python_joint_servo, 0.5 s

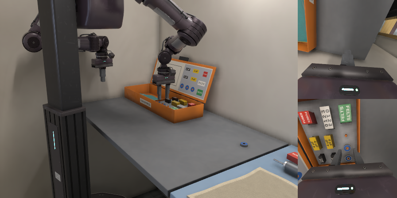R joints 43 33 -76 90 -74 -37 61, 392 -114 891, -1 0 -100, -97 26 1, 36. L joints -38 13 -15 130 38 -91 67, 255 222 952, 0 0 -100, -100 9 0, 0. Torso joints 913. Base. Camera -625 -993 1278, 69 67 -29, 70 -72 1
right.servo_j([0.755, 0.581, -1.324, 1.579, -1.286, -0.653, 1.072])
right.gripper.move(0.036)
left.servo_j([-0.658, 0.227, -0.258, 2.277, 0.656, -1.583, 1.170])
left.gripper.move(0.000)
torso.move(0.913)
base.move(0.000, 0.000, 0.000)

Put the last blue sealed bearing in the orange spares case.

right.servo_j([0.710, 0.847, -1.275, 1.720, -1.230, -0.577, 0.946])
right.gripper.move(0.046)
left.servo_j([-0.658, 0.225, -0.257, 2.276, 0.656, -1.583, 1.169])
left.gripper.move(0.003)
